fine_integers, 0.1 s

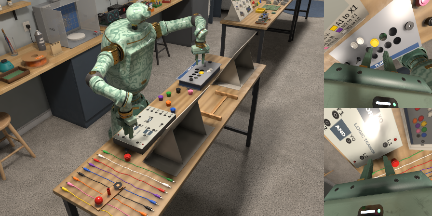R 525 -610 93, 0 0 -100, 97 -24 0, 30. L 500 200 138, -1 0 -100, -71 -71 1, 30. Base. Camera 1347 -1463 1035, -48 67 -56, 83 55 -5
52500,-60989,9269,24743,19275,-5,2989,50033,20008,13791,28986,-11998,-149,3031,0,0,0

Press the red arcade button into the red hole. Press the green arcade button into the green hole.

52502,-60987,9267,24742,19273,-9,2989,50034,20004,13798,28981,-11996,-144,3031,727,-4481,-1
